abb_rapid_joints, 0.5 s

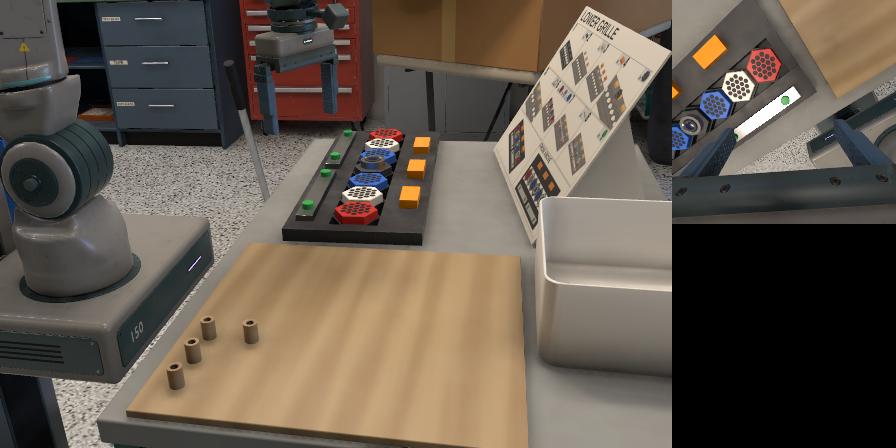R joints -1 -5 27 122 3 61 57, 353 169 1004, 1 1 -100, -50 -86 -1, 110. Torso joints 426. Camera 624 -800 1276, -21 89 -41, 98 21 -5
MoveAbsJ [-1.4,-5.0,26.8,122.5,2.7,61.1,57.0], vmax, fine, tool0;
g_MoveTo 109.9;
Set_torso [425.7];

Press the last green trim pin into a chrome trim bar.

MoveAbsJ [-1.4,-5.0,26.7,122.1,2.7,61.8,57.0], vmax, fine, tool0;
